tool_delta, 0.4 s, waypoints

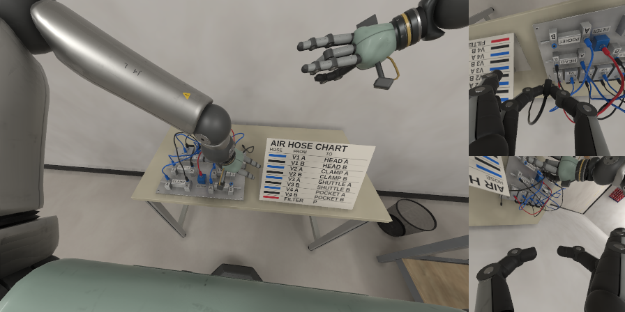R 199 169 411, -73 62 27, -65 -54 -53, 30, tips 0 -24 129, 23 100 131, 0 23 131, -23 102 129. L -2 466 354, 15 89 44, -94 -1 34, 7, tips 0 13 145, 23 -78 145, 0 -11 146, -23 -87 141. Base. Head 6 49. Camera 1553, 0 76 65, 100 0 0

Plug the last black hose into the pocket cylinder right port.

R499499500500500500501t500500500i500503497m500500500r500500500 L535515584505499510493t500483492i500499500m500523488r500497499 B500500500 E500499
